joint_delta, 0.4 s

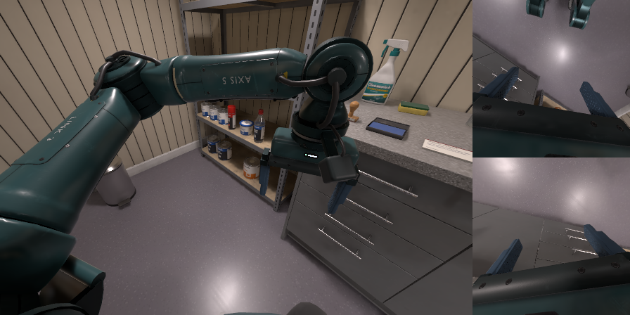R joints 80 75 -65 99 -90 105 -156, 422 -426 899, 0 0 -100, 0 100 0, 110. L joints 107 16 -82 105 -71 97 -89, 352 0 962, 0 0 -100, 0 100 0, 110. Torso joints 262. Base. Head 20 36. Camera 111 30 1206, 76 28 -59, 34 -94 0

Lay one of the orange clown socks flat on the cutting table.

R500500500499500499499500 L500499500499500500500500 B503490575
